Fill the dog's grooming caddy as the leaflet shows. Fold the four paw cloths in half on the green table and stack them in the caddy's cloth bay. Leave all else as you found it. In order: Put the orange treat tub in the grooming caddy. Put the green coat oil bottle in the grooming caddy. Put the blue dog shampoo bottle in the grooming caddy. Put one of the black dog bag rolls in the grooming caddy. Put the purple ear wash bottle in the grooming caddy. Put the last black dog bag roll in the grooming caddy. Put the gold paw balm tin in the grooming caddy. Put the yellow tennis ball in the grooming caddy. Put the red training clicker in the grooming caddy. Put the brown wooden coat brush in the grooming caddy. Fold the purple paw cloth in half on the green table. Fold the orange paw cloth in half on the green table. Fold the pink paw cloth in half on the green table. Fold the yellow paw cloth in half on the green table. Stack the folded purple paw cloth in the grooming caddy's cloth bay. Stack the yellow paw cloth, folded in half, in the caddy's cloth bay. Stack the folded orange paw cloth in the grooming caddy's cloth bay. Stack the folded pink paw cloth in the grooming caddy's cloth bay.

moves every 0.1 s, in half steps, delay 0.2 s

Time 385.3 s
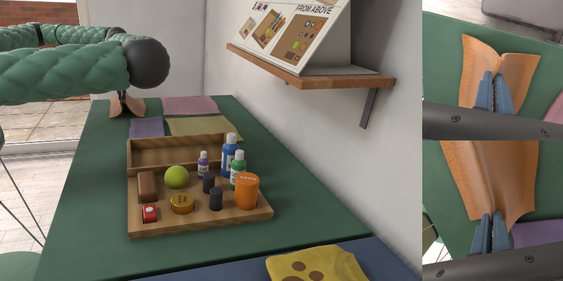C526 R414594535500600500597500526005e463533418 L402595577500600500597500526005e286547625

R495450496 L495452496
R495460496 L496460498
R495468496 L496466498
R496478498 L496476498
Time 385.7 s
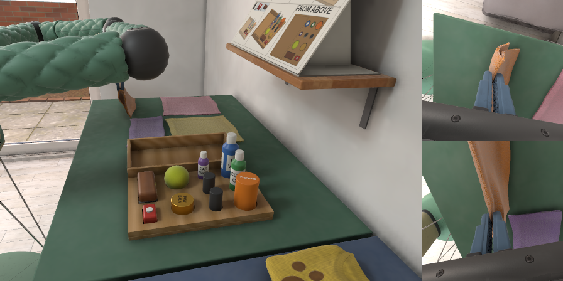C526 R413585534500600500597500526005e462528417 L402586577500600500597500526005e286546625

R498484497 L498484497
R498494497 L499496498
R498502497 L499502498
R499512498 L499510498
